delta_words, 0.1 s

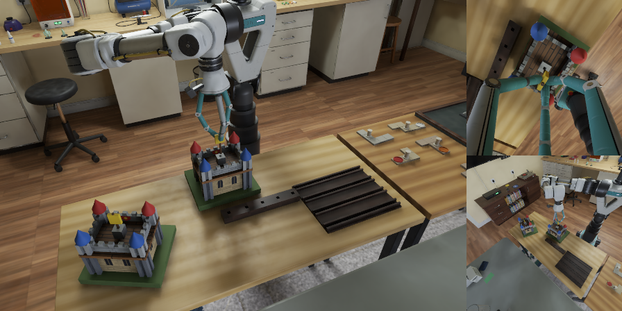R -59 524 771, 4 100 -2, -35 3 93, 3, tips 0 -10 199, 5 5 198, -5 5 198. Base. Camera 720, -2 61 79, 100 4 0

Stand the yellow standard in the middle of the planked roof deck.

R left 1 down 2 near 2 tipnear 1 tipright 1 close 3t500512496i490492495m510492496 B500500500
